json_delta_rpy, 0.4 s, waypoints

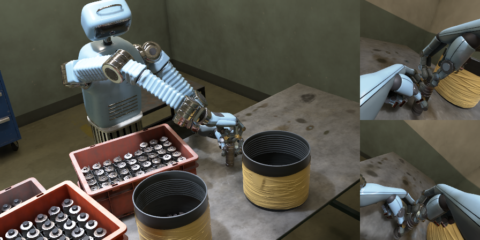R 641 143 918, 0 0 -100, 27 96 0, 9, tips 16 76 127, 25 101 128, 7 102 127, -9 63 62, -21 62 55. L 638 148 855, 71 -46 -53, -51 -86 8, 30, tips 16 -61 127, 26 -107 127, 6 -108 127, -10 -64 58, -22 -63 51. Camera 1718 -819 1793, -72 50 -47, 61 79 -10

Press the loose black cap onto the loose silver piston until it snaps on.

{"right": {"position": {"x": 0.4, "y": -1.6, "z": -1.8}, "grip": 0.00, "thumb": {"thumb_x": 0.0, "thumb_y": 2.8, "thumb_z": -0.8}, "index": {"index_x": -0.4, "index_y": -0.5, "index_z": -0.3}, "middle": {"middle_x": -0.1, "middle_y": -2.1, "middle_z": -0.7}, "ring": {"ring_x": -0.6, "ring_y": 0.7, "ring_z": -0.4}, "little": {"little_x": 1.1, "little_y": -0.8, "little_z": 0.5}}, "left": {"position": {"x": 0.3, "y": 0.0, "z": -0.4}, "rotation": {"roll": -0.1, "pitch": 0.0, "yaw": 0.0}, "grip": 0.14, "thumb": {"thumb_x": -0.4, "thumb_y": -3.9, "thumb_z": 0.4}, "index": {"index_x": -0.5, "index_y": 3.6, "index_z": -0.9}, "middle": {"middle_x": 0.7, "middle_y": 2.6, "middle_z": -0.2}, "ring": {"ring_x": -0.4, "ring_y": -0.5, "ring_z": 0.0}, "little": {"little_x": 0.6, "little_y": 0.1, "little_z": -0.3}}}
